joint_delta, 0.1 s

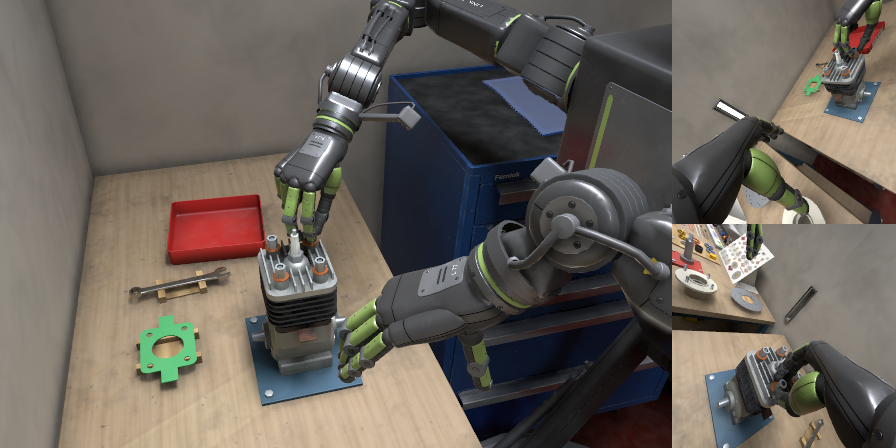R joints 120 76 -127 128 71 -33 26, 437 -223 205, 17 13 -98, 80 56 21, 13, tips 15 32 124, 24 57 124, 6 63 125, -11 43 56, -22 42 51. L joints 101 50 -87 118 83 -65 33, 453 111 277, 0 0 -100, -78 62 0, 96, tips 15 12 123, 21 -106 124, 4 -106 125, -13 -107 122, -28 -104 102. Torso joints 431. Base. Camera 667 438 706, -31 -76 -57, -93 38 0

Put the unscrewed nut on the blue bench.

R421486593549321381759502t500500500i500504501m500499500r500499504l501499503 B500500500
